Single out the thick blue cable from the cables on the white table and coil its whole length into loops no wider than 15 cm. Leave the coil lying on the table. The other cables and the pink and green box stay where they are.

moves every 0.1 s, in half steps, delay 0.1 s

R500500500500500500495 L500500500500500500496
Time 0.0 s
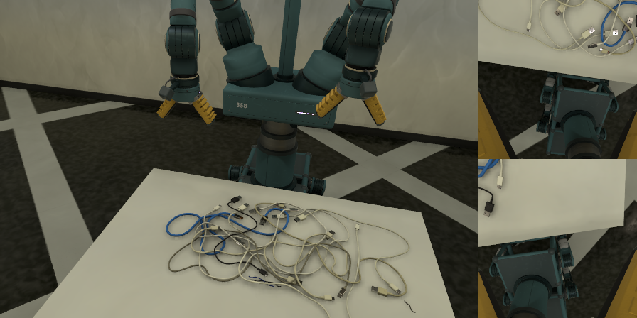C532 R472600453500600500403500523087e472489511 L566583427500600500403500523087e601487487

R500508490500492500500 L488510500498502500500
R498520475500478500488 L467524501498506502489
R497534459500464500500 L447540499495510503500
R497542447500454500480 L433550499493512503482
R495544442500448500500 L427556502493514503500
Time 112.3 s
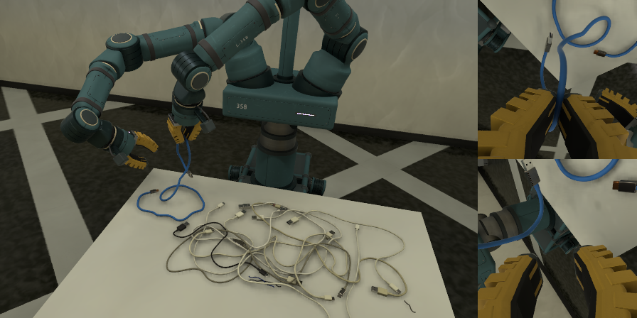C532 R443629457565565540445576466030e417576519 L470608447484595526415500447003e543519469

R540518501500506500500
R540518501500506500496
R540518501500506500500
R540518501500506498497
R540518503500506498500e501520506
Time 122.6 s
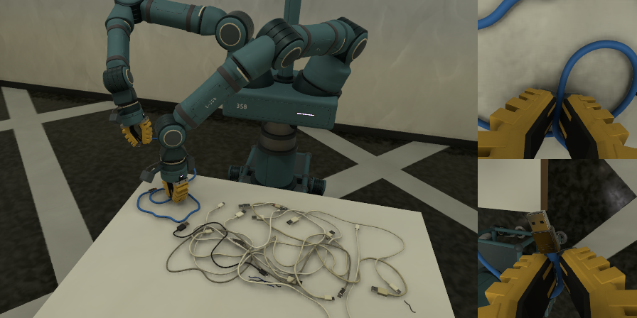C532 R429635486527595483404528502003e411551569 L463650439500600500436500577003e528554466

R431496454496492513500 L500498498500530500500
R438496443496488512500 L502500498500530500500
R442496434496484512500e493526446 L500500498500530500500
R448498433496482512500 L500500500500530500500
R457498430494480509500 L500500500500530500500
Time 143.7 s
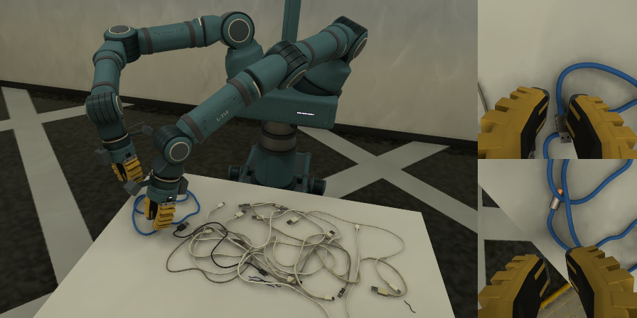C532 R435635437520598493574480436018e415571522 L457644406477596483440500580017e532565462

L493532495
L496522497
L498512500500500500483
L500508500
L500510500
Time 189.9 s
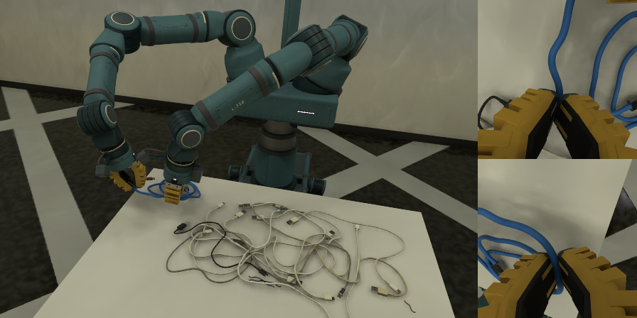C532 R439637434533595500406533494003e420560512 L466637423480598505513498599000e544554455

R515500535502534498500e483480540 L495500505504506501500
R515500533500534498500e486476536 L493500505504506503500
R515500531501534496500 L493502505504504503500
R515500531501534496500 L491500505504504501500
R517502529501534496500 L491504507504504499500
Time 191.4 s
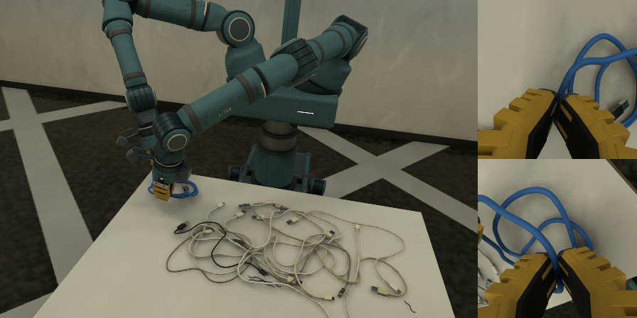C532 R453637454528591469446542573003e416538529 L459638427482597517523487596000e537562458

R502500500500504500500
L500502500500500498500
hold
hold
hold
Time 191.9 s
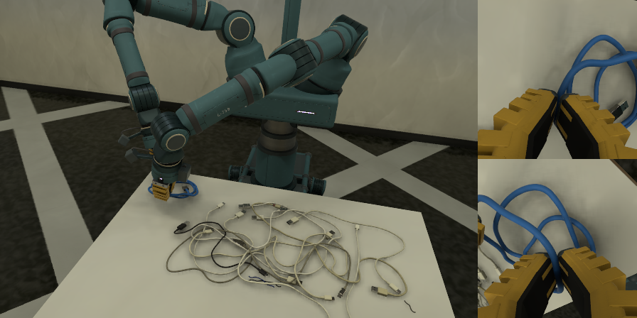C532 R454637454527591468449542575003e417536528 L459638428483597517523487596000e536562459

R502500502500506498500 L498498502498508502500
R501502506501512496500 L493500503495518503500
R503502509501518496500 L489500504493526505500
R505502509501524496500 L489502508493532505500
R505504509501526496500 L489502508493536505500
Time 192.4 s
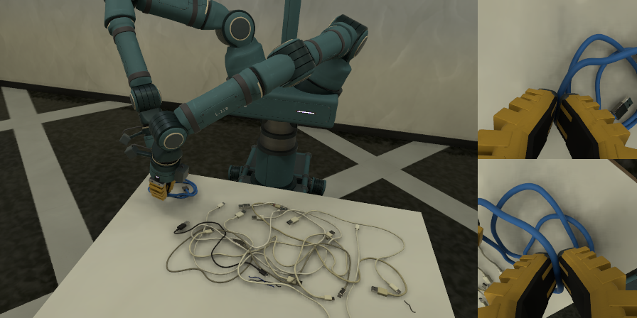C532 R455638455526590465458543580003e418534527 L457638428483597516538491592000e535563459

R506504511503526496500 L489504508491536505500
R504506511503526496500 L488504510493532505500
R507506509501526496500 L488504512493532505500
R507508507501524494500 L490504511493530505500
R509508508501524494500 L490504513493530503500
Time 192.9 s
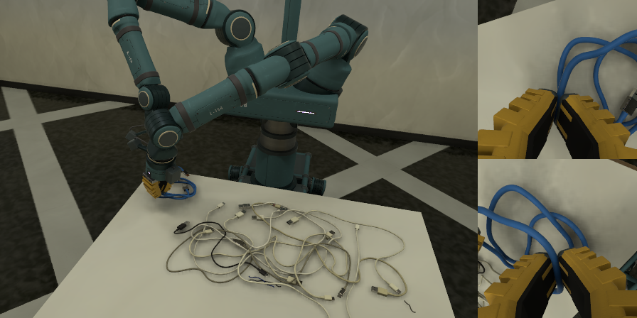C532 R456639458520590461480543588003e420531525 L454639431484598515565500576000e533564461

R509508506501524496500 L490506511493530503500
R507510507499524496500 L490506511495528503500
R507512505499520496500 L494508509495524503500
R506510503500516498500 L497510508495520503500
R506510503500510498500 L497510504498512502500
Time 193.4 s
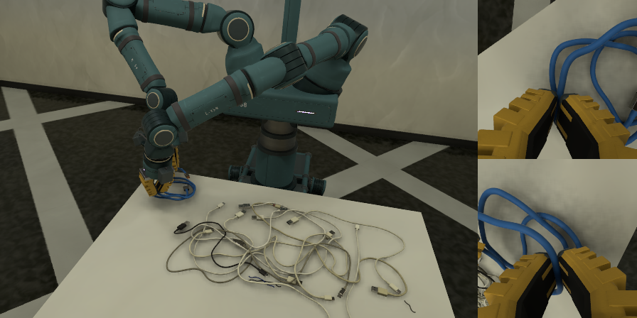C532 R458642460515589457501543590003e414543533 L452641434484598514582505556000e531565462

R502512502500506498500 L497510504500508500500
R500514500500506498500 L498510502500506500500
R500514500500506500500e492530511 L500510500498506502500
R502512500500504500500e492532513 L500510500
R500508500500504500500e494526511 L500508500500504500517
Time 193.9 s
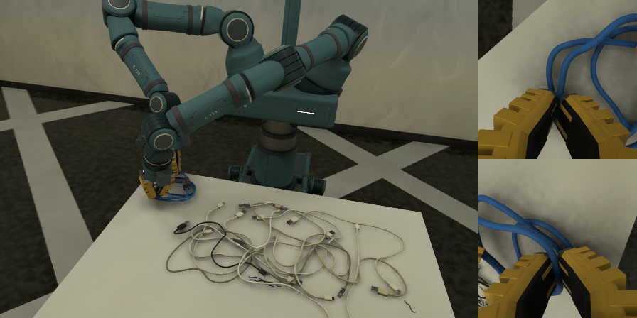C532 R459645460513589456507543590003e412550535 L452644434484598513586507550000e531567463

Re497514506
hold
hold
hold
hold
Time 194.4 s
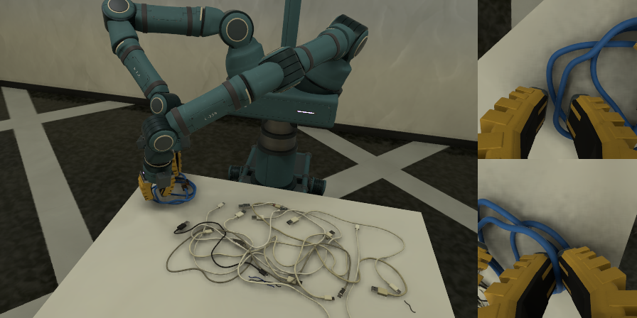C532 R459646460513589456508543590003e411554537 L452644434485598514587507549019e530568463

hold
hold
L502496500500498500500
L507476495502494500500
L514456488504490503500
L530446481504480503500
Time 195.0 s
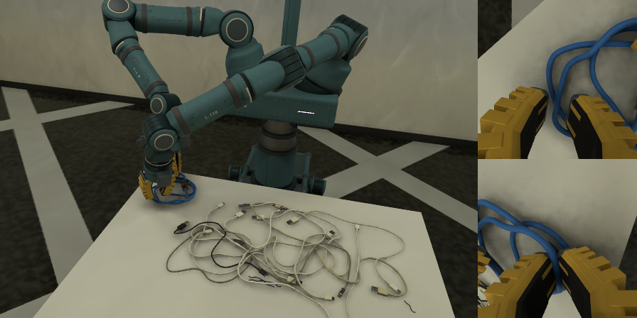C532 R459646460513589456508543590003e411554537 L453641434484598514586507551019e533564461

L548448478504472501500e561448459
L561452474506466501500e577446460
L565458472506464503500e579444466
L571468477504464501500e571442475
L573478486502464500500
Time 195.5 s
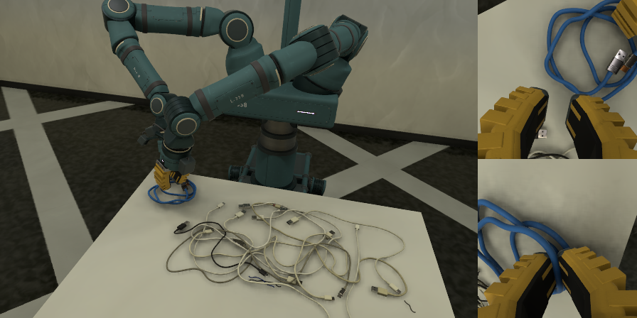C532 R459646460513589456508543590003e411554537 L465629428478597513569506572019e548551453

L577486490502464498500
L576492494502466498500
L570494495500470498500
L561494496500472498500
L547494498500478498500
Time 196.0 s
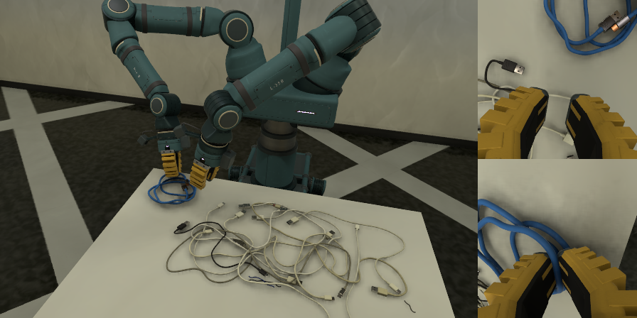C532 R459646460513589456508543590003e411554537 L486625425476597506542505591019e566536450

L535496498502484498500
L518498499
L506500499500498500500
L500500500
hold
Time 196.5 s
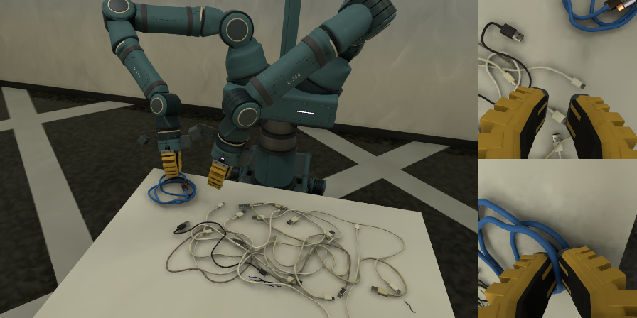C532 R459646460513589456508543590003e411554537 L494624424476597504530504595019e571531450

hold
R502502500506500501500
R502504500510500502500
R502506498512502502500
R502506498512502502500
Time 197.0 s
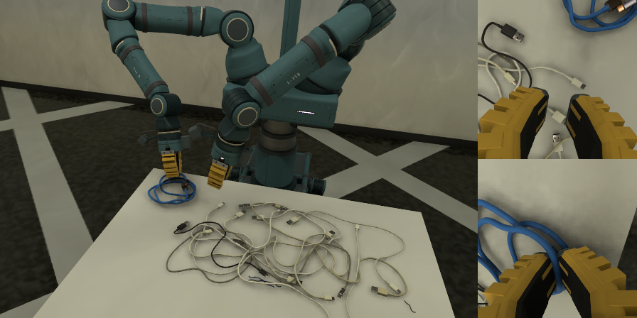C532 R459647460512591460508539592003e412552533 L494624424476597503530504595019e571531450

R502506498512502504500
R502504500508502503515
R502502500504500501500
hold
hold
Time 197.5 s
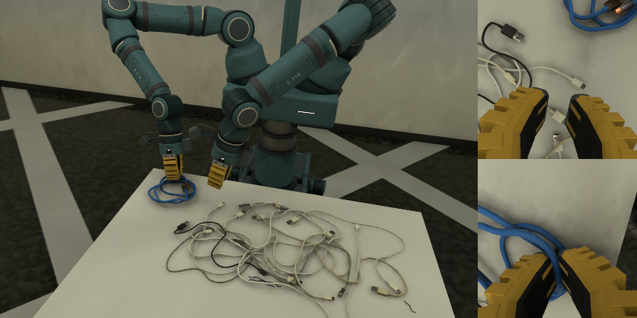C532 R460648460510594467509532594007e413551529 L494624424476597503530504595019e571531450

hold
hold
R500498500
R499486504
R497472508
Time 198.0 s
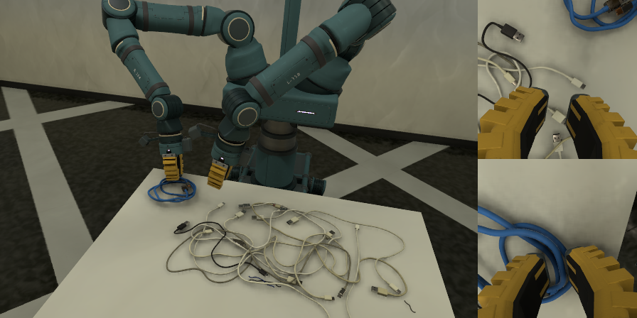C532 R460648460510594467509532594017e413550529 L494624424476597503530504595019e571531450

R492460509502496500500
R487456504502490498500
R483456493505482497500
R479458482507476497500
R477462478505476497500
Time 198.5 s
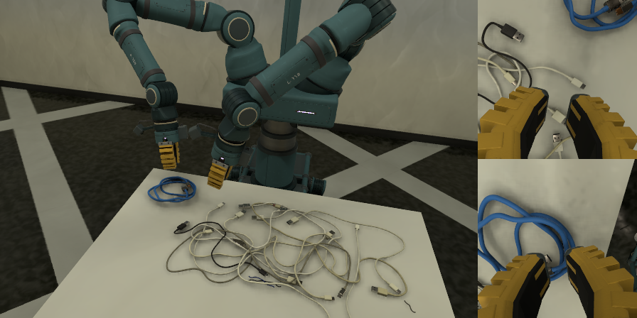C532 R456636460514595471500530596017e417535530 L494624424476597503530504595019e571531450

R481470483505478497500
R484476487504482499500 L500500500
R491484490502486498500
R497490493
hold
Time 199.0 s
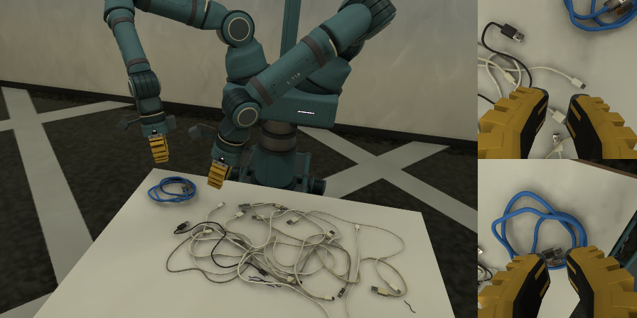C532 R452629456520595476485527595017e417534532 L494624424476597503530504595019e571531450

hold
hold
R505502485502494502500 L525502498498504498500
R511504467503486507500 L549504496499508496500
R518504452503480509500 L572506492497512493500
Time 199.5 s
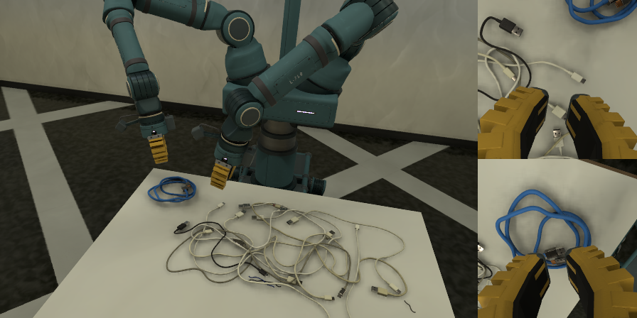C532 R453629454520595478480526595017e417534530 L497624424477597503532505595019e572531450

R521506447504478511503e513526443 L584506492497516493497
R522506443504478511500 L593506491497516493500
R522504441504476511504 L593506491497516491500e561490502
R522504441504476511500 L593508491497516491500e558492503
R522506441504476511500 L590508493497516491500e556490507
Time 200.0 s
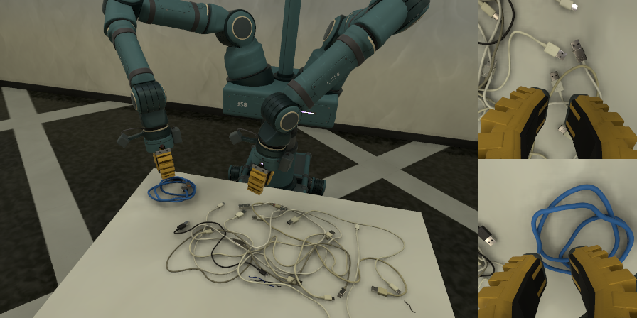C532 R458630438515598486458519589023e421541515 L521626421484599503546505589018e587527450

R522508441504476511500 L593506491495516491500
R522510441504476513500 L593508491495516491500
R524514443504476511500 L588518492497516491500
R525520445504476511500 L584528494497516491500
R526526454505476509500 L576540494497514491500
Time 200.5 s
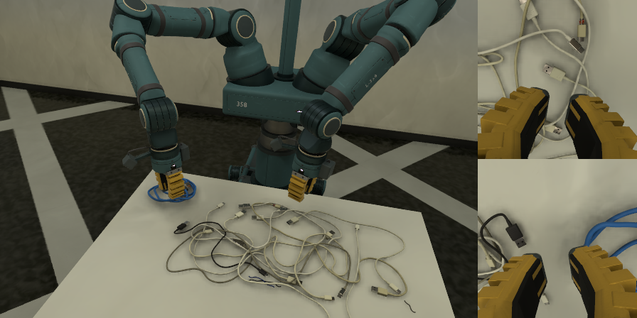C532 R465634423507599493438510577023e431548498 L546629419492600501559504580018e602524453

R527530458505478509500e538540456 L574550494499514492500
R522530465505482507500 L561548496499514494500
R521528471505484505500 L553542497499512494500
R518522477503486505500 L543532497499510494500
R513518482501490504500 L533524497499506496500
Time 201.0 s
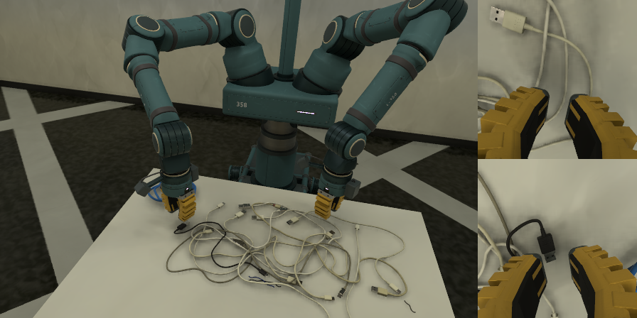C532 R471642412501600500423501564023e443558484 L564642418499600501570500572018e609530452

R506510489502494502500 L516512499498504498500
L506504501
hold
hold
R500510500 L496514501500496500496
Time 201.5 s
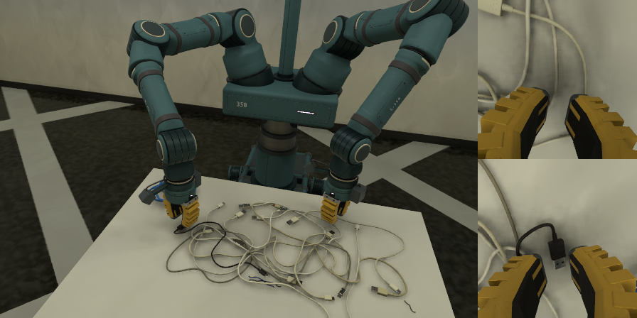C532 R472643410500600500421500562023e445560482 L567644418500600500571500570018e610531452

R500520500498502500500 L493528503500494500500
R500524500 L493532503
R498524502500502500500 L496526501500496500500
R500520502 L498516502
R500516500500502500487 L498510500500500500484
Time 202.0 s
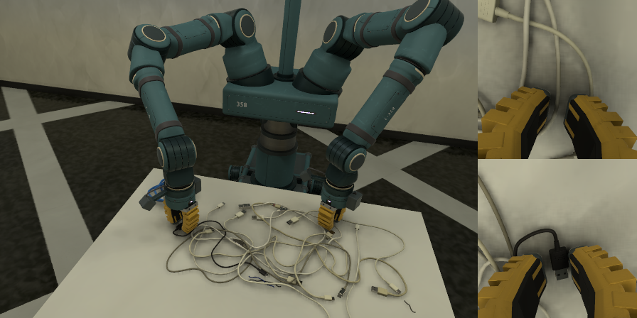C532 R472648411500600500422500563023e445562482 L566650418500600500568500573016e607534450

L500510500
L498510498
R500506498 L498512498
hold
hold
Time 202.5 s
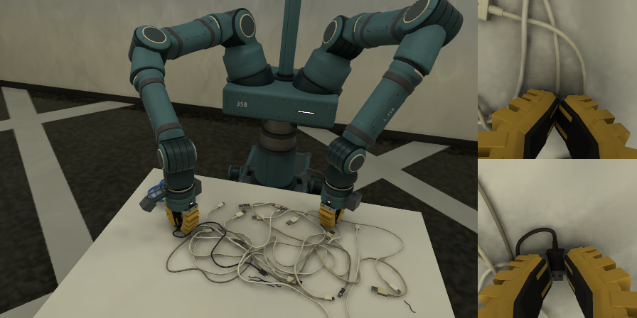C532 R472649411501600499422501563013e445563482 L566650418500600500568499573000e607535450

hold
R498502502 L498506498
R497498504 L498500498
R497490504 L498496498e506500501
R499482504 L500492498e510496504
hold
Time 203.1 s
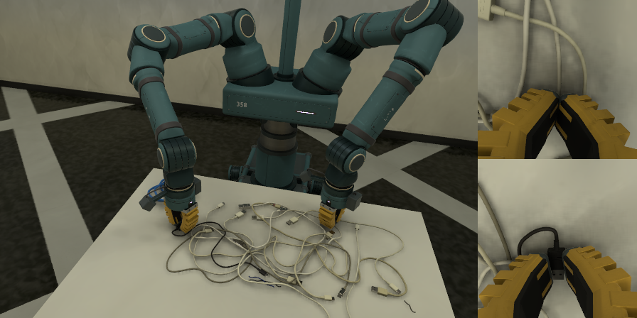C532 R472648411500600500423500563012e444561482 L566650418500600500568500573000e608535450

hold
hold
hold
hold
R498500502500510500509 L498500500500500500513
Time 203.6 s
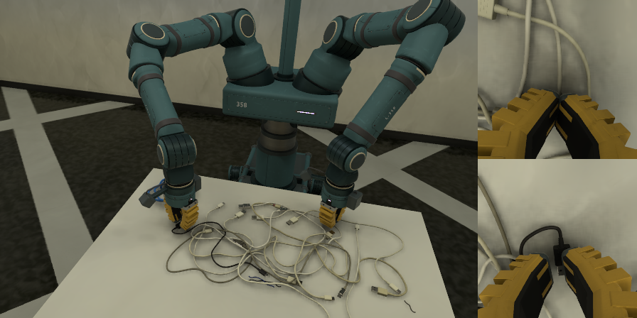C532 R472647411500600500422500563012e444561482 L566649418500600500568500573000e608534450

R495502503500520500500
R495502503500514500500
R498502502
R500508500 L500504500
R500516500 L500510500
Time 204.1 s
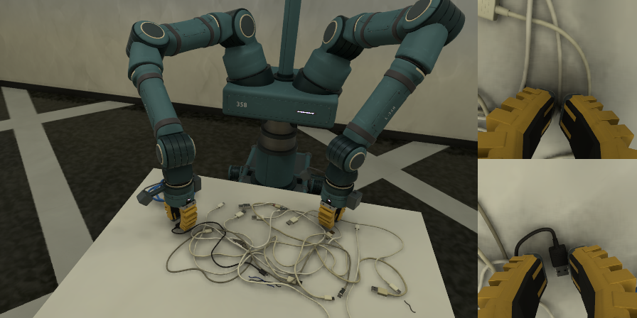C532 R471647412500600500429500570022e444561483 L566649418500600500568500573015e608535450

R500518500 L500512500
R500514500500500500486 L500512500500500500485
L500512502
L502514502
hold
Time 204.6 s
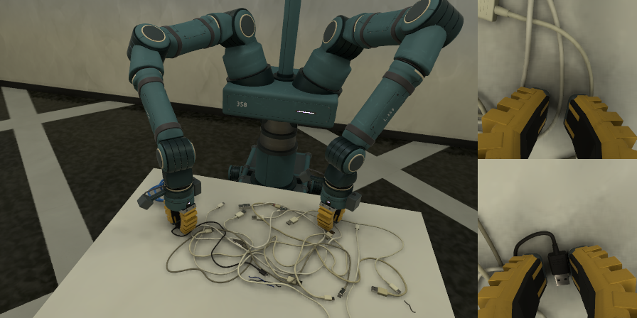C532 R471650412500600499429501570023e444562482 L565650418500600500568500573016e607536449

hold
hold
R500506498
hold
hold
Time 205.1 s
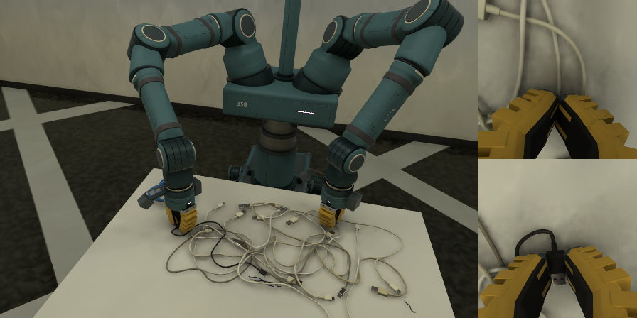C532 R471650412500600499429501570014e444562482 L566650418501600501568499573000e608536450

R502488500 L496506497
R504472503502502500500 L497502495
R509456508 L501502496498502502500
R518452513e493468507 L505504495498506502500
R533464522e495470507 L509504493500510500500
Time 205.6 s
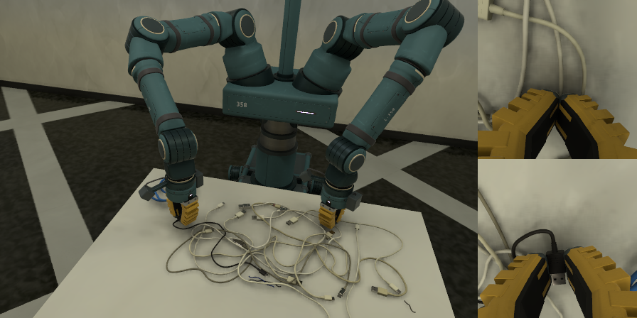C532 R473643413500600500429500571014e444558483 L566650418500600500569500572000e608535450

R546478530500502500500e499472504 L513504492500512500500
R551484533e502476502 L515504492500514500500
R553486535e504482499 L517504493500514500500
R553490535500502500500 L515504492500514500500
R555494537 L515504492500514500500
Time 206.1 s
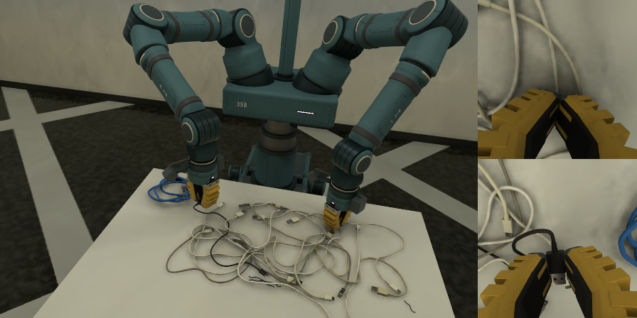C532 R486637422500600500430500571014e443550484 L569650416500600500577499563000e610536450

R548498540 L515504492500512500500
R545504546502502500500 L515504494500512500500
R541510547 L513504494500512502500
R543514550e502500498 L511504494498510502500
R537520545500502498500 L511504496498508500500
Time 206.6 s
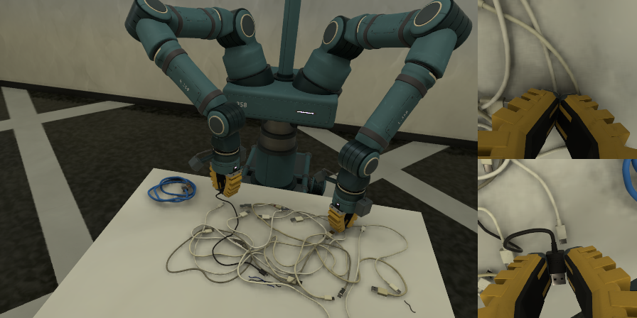C532 R499638434499600500431500573014e446545483 L572650414500600500584500554000e614537451

R528528537 L509504497500506500500
R518536523
R510540512500500500500 L502506498
R503536507
R502528502
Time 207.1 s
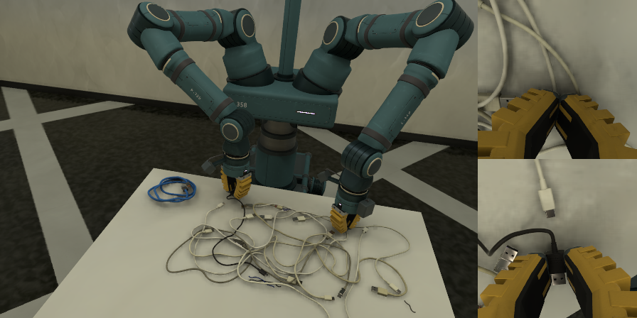C532 R504646441500600500432500573014e447549482 L573650414500600500586500552000e615538451

R500516500
hold
hold
hold
R500504498 L502500498
R501506496500500500507 L502496498500500500513
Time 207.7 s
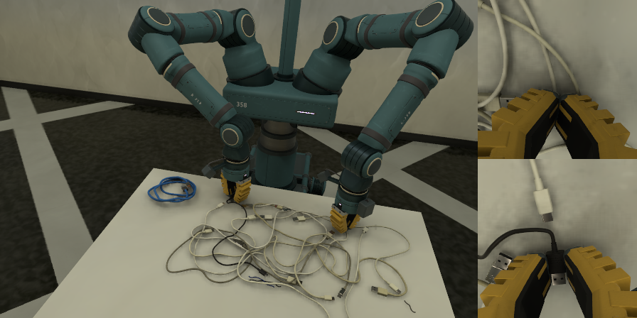C532 R504649441500600500432500573014e448551481 L573650414500600500586500552000e615538451

L500492500
L498488502
L500482500
R502498500 L500476498500500500527
R500484500 L504464503500494500500
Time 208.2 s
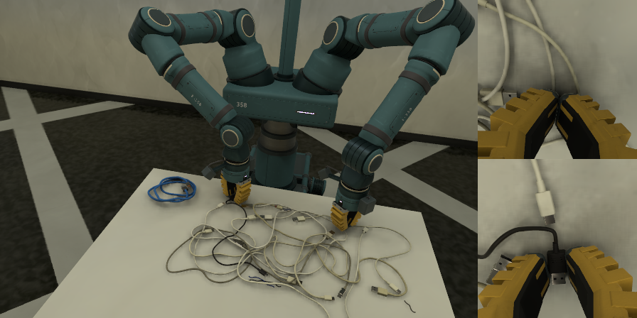C532 R504650441500600500432500573020e448552481 L573646414500600500586500552021e615534452

R500468498500502500496e497482506 L507452507500486500517
R506462487500510500500e502482502 L510440512500480500500
R513464472500516500500e509490495 L513434518500474500510
R521472457500522500500 L518442525500470500500
R525484449500526500500 L523454534500466500509
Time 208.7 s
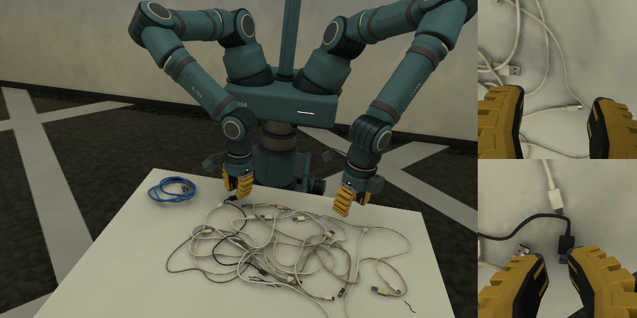C532 R506642438500600500437500578020e448548481 L576633416500600500577500564057e618524458

R525494445500528500492 L526458539502466500500
R523500449500528500491 L526458539502466500508
R519510457500526500500 L528458539500466500500
R514514466500520500500 L524462538500468500507
R510514473500516500500 L523466534502470500500
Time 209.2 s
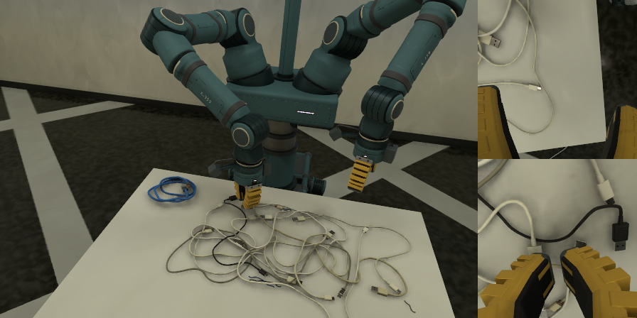C532 R512641424500600500459500591009e458551475 L583621427500600499553501585076e621509469

R508510479498512502500 L519470530502474500504
R504506488498508502500 L515476523500478500500
R501502496498502500503 L511482518500484500500
L505490509
R500500500500500500500
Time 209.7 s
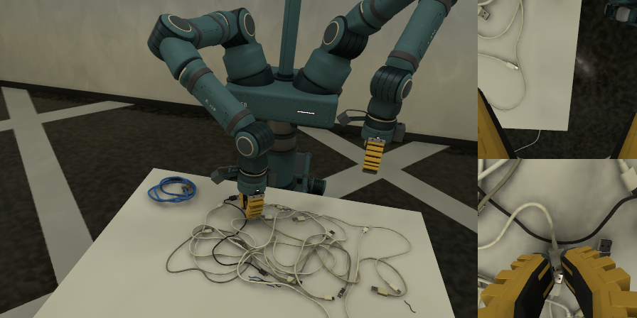C532 R514643420500600500468500595009e461554472 L587613434500600499532501595087e622501477

hold
R500500500500500500495 L500500500
hold
hold
hold
hold
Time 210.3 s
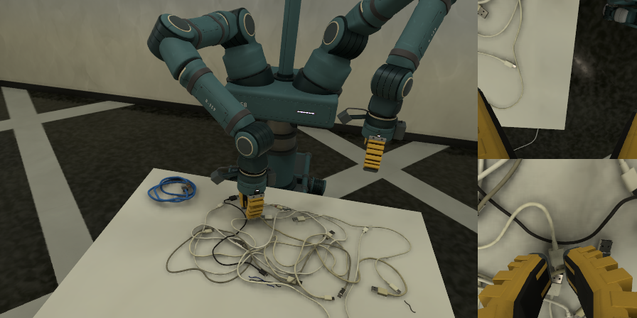C532 R514643420500600500468500595013e461554472 L588613434500600500531500595087e622500478

hold
R500504500500500500493
R502508498e498514500
R502512498e500516498
R500516500
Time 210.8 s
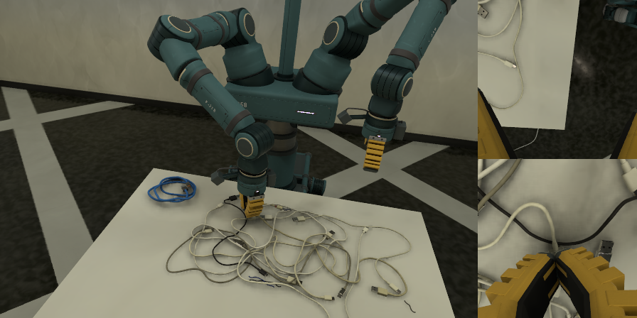C532 R514644419500600500467500595000e461556472 L588613434500600500532500595087e622500478

R500514500
R500514500
R500512500
R500510500
R498504502500494500500
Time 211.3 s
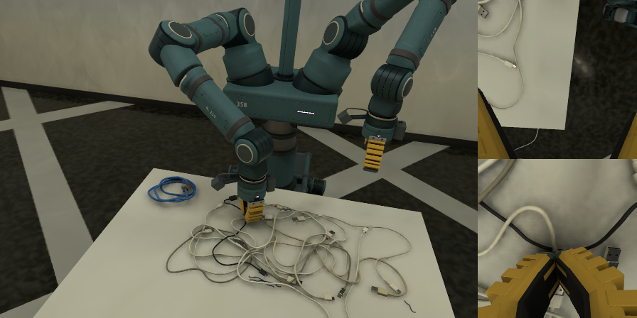C532 R514648419500600500468500595000e462558472 L588613434500600500532500595087e622500478

R497500504500486500500
R495500505500480500500
R495502505500476500500
R495500505500474500500
R495500505500474500500
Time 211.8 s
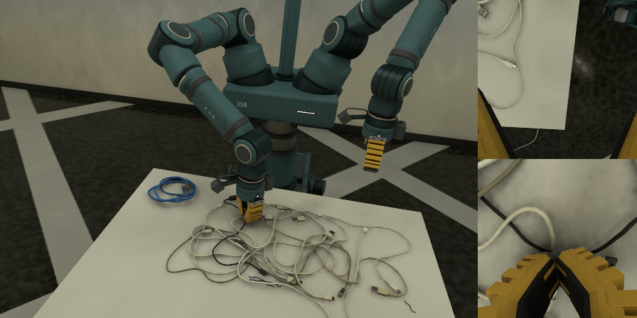C532 R513648420500600500452500588000e461557472 L588613434500600500532500595087e622500478

R493500503500474500500e491508503
R493500503500474500500 Le504504501
R495502505500476500500
R497502506500482500500
R497500504502486500500
